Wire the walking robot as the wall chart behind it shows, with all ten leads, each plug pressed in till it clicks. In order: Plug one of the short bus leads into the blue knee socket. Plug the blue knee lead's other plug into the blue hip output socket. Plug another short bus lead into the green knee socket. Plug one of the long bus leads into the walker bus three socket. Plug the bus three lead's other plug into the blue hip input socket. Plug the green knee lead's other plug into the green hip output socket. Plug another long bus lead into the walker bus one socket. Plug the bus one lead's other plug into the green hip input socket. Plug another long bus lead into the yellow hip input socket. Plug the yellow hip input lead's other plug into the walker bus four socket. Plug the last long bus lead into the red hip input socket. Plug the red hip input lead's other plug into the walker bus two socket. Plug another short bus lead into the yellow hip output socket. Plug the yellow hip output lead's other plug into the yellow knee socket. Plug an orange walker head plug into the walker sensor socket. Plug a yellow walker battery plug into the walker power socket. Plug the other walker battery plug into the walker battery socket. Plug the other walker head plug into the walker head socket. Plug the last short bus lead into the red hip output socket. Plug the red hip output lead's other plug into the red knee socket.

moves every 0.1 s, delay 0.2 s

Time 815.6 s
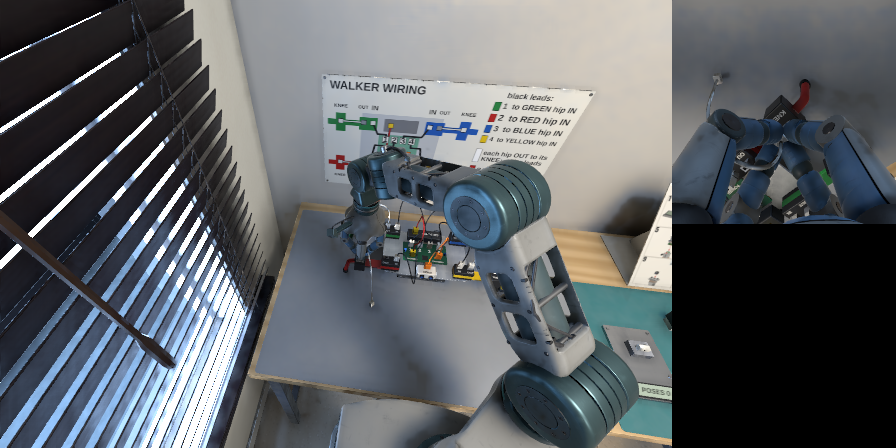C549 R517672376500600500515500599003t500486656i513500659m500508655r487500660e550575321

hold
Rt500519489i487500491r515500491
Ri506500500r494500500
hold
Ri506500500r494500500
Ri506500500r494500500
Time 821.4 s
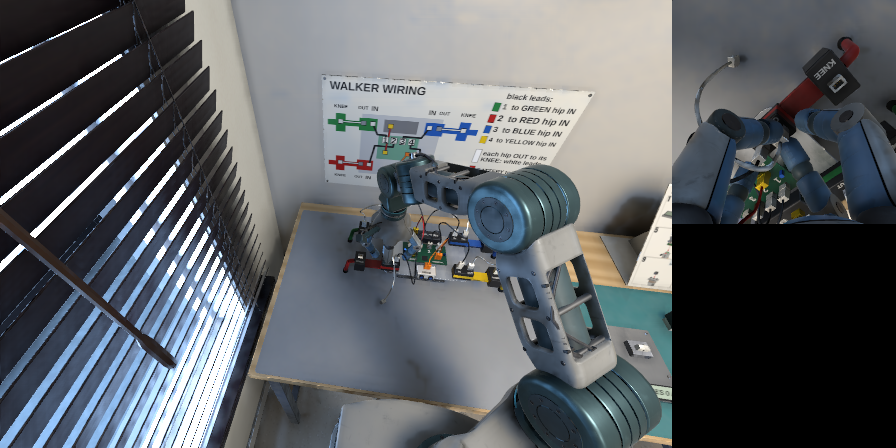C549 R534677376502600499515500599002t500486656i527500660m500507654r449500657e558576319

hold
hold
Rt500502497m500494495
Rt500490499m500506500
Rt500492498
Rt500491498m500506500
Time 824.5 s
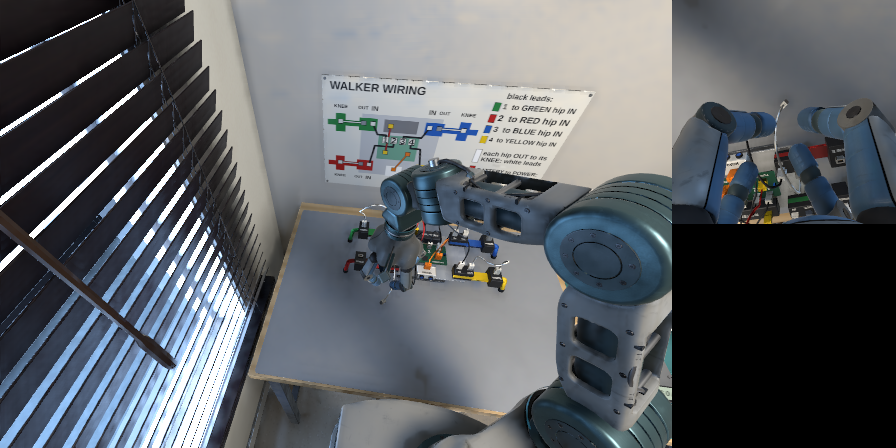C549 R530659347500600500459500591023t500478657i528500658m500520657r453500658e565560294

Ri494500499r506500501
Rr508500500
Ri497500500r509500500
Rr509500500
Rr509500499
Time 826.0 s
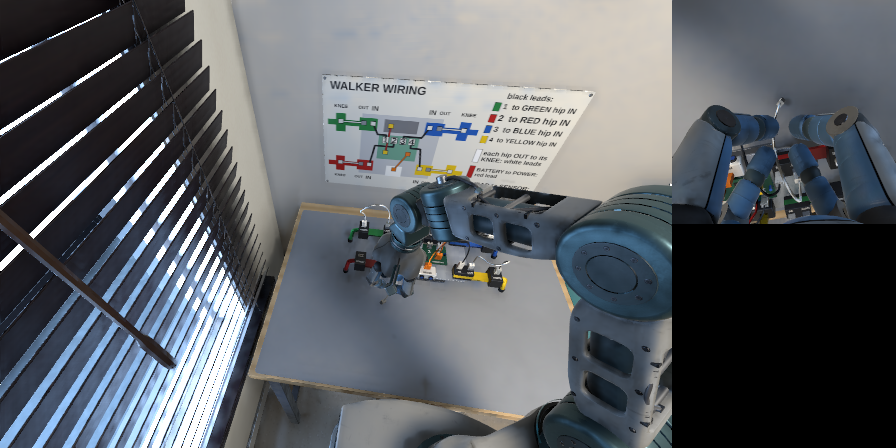C549 R532667347493599512455486588020t500480657i520500658m500520657r475500658e567561290

R504536502510497506500
R501534505507498504500
R498533507503499502500
R498531508
R498526506
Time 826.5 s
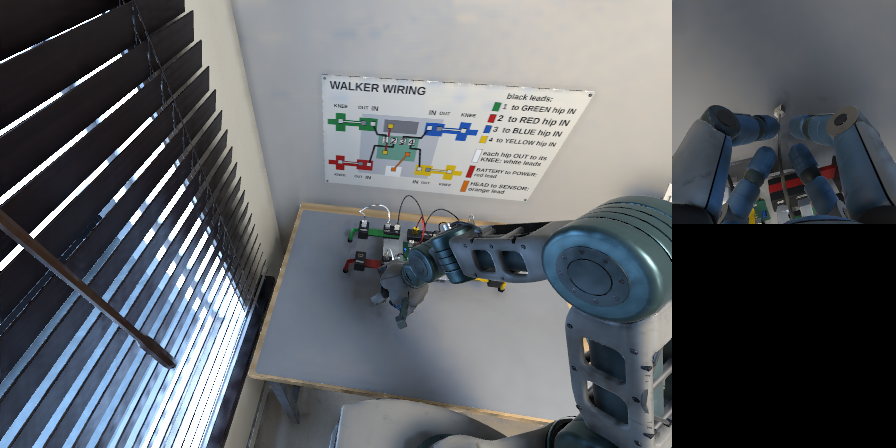C549 R533688350483595526453469583020t500480657i520500658m500520657r475500658e565567295

R499515503
R500505501
hold
hold
R499505501
R499510502
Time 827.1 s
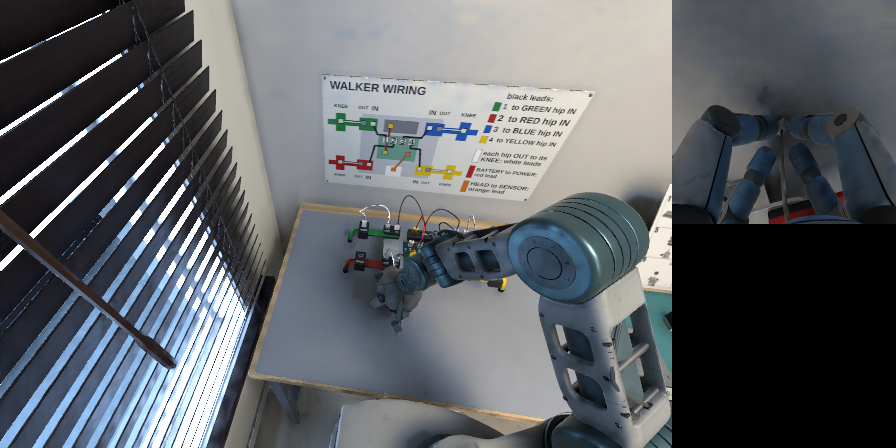C549 R533694351483595526453469583020t500480657i520500658m500520657r475500658e563571300

R499512503
R499510503
R499508502
R499505501
R499502501
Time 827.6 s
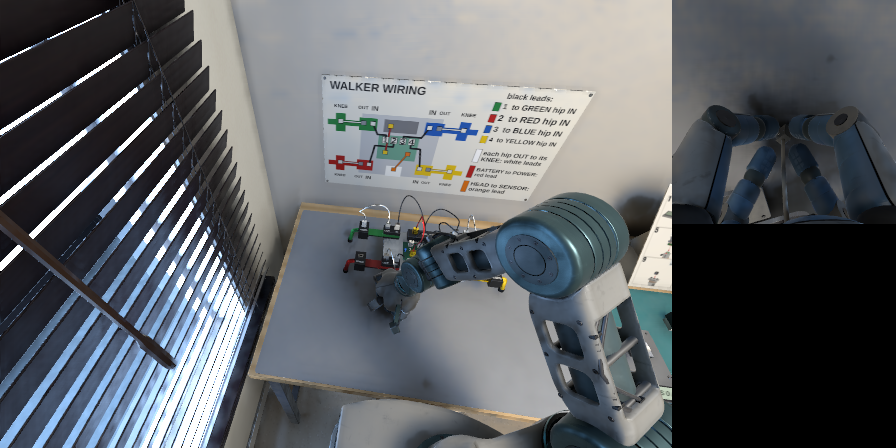C549 R532699353483595526453469583020t500480657i520500658m500520657r475500658e561574304

Rt500499501
hold
hold
R500501500i494500500r506500501
hold
Rt500499501i494500500r506500500
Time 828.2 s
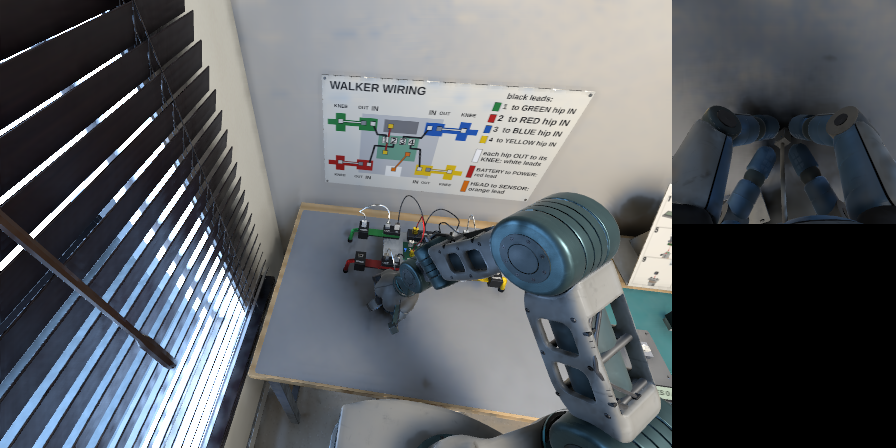C549 R532699353483595526453469583020t500480657i517500658m500520657r478500658e560575305

Ri494500500r506500500
Rt500498501i495500500r506500500
Ri494500499r506500500
Rt500497501i492500498r506500500
Ri490500497r506500500
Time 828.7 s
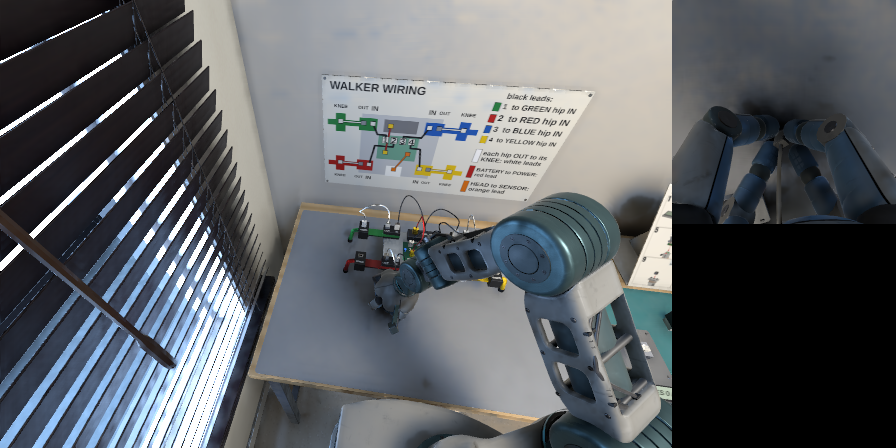C549 R532699353483595526453469583021t500480658i513500659m500520657r484500660e560575305

Ri488500495r507500499
Rt500498500i488500493r509500497
Ri490500494
Rt500500499i491500495
Rt500507500i498500498m500496500
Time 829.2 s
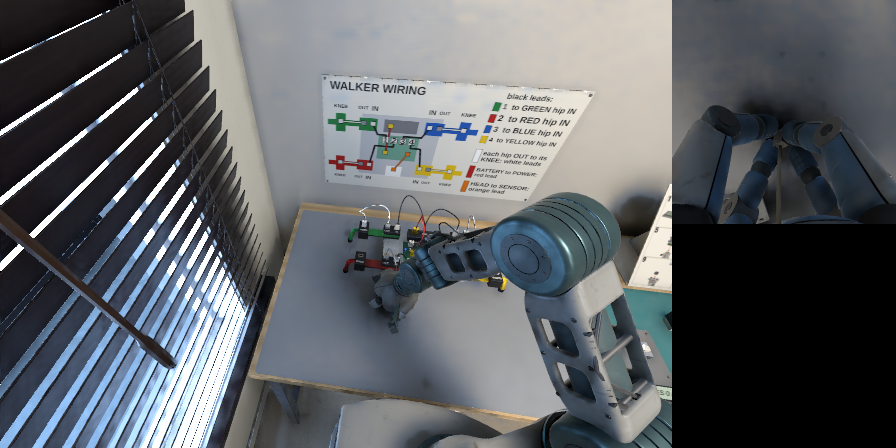C549 R532699353483595526453469583022t500479657i511500658m500520657r483500662e561575305

Rt500509501i497500498
Rt500506500i496500497
Rt500501500i492500496
Rt500498499i489500494
Rt500496499i487500493
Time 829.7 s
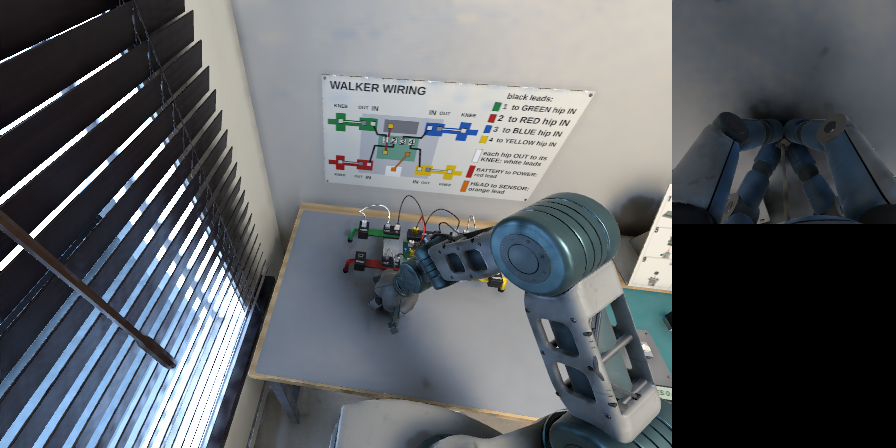C549 R532699353483595526453469583011t500485658i513500659m500516657r485500661e560575305

hold
hold
hold
hold
R500499500t500504501i499500500m500495500
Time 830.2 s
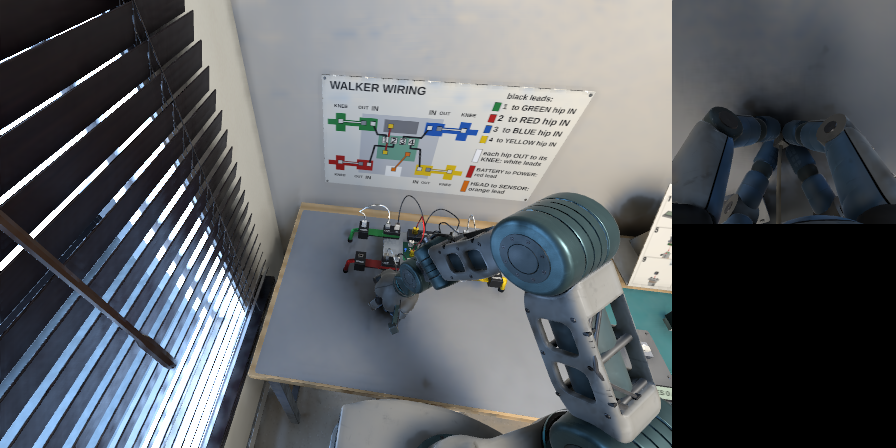C549 R532699353483595526453469583015t500482657i512500658m500516657r484500661e560575305

R500497500
R500496500t500504500m500495500
R500496500t500506500m500495500
Rt500506500i497500498m500500499
Rt500504497i488500494m500492496r514500493
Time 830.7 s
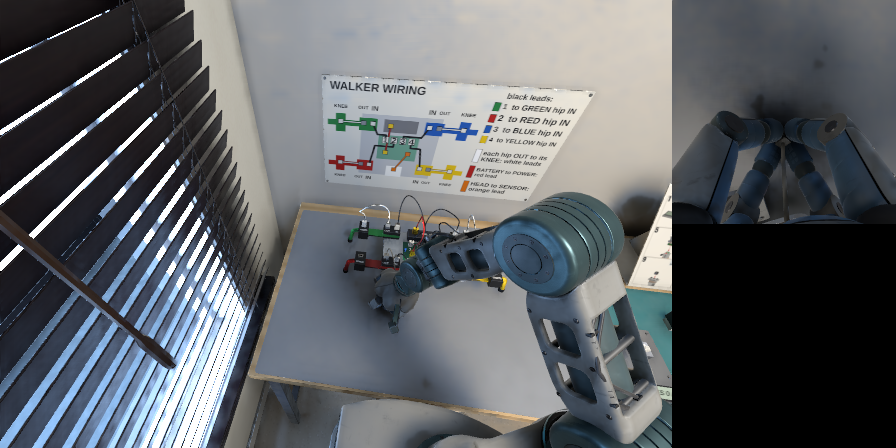C549 R532698353483595526453469583006t500487658i515500659m500512658r486500661e561574304

Rt500512491i475500485m500479486r528500483
Rt500520486i464500475m500468477r539500473
Rt500522486i462500473m500466475r541500470
Rt500521487i463500473m500467476r540500470
Rt500519488i483500489r519500488
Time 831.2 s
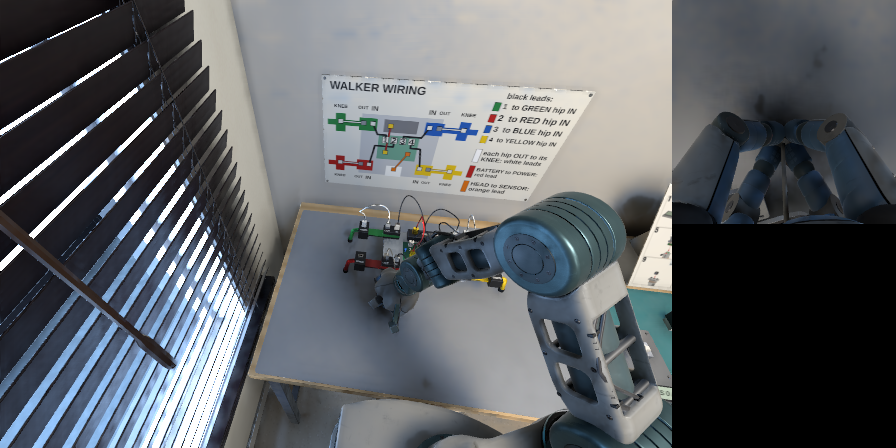C549 R532698353483595526453469583002t500488656i513500658m500510657r487500660e561574304

Ri506500500m500468476r494500500
hold
Ri506500500r494500500
Ri506500500r494500500
Ri506500499r493500500
Ri506500500r492500501
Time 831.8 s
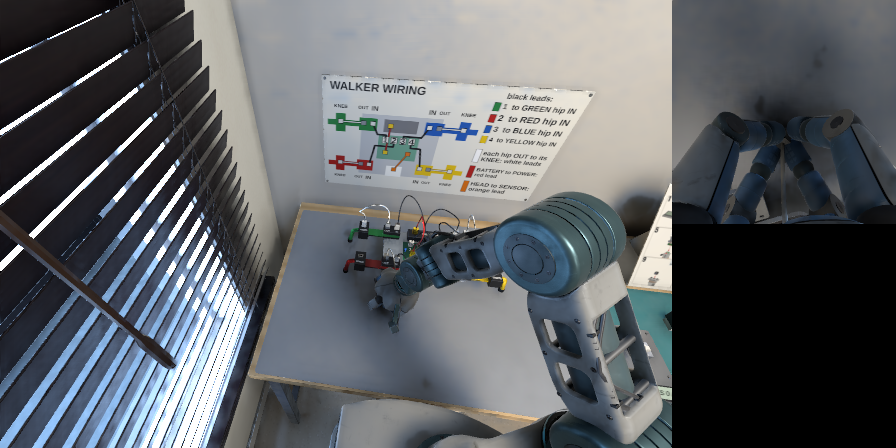C549 R532698353483595526453469583002t500488656i519500658m500510657r481500659e561574304

hold
hold
hold
R498489498498501499500i505500501
R496477497496502498500e503488488
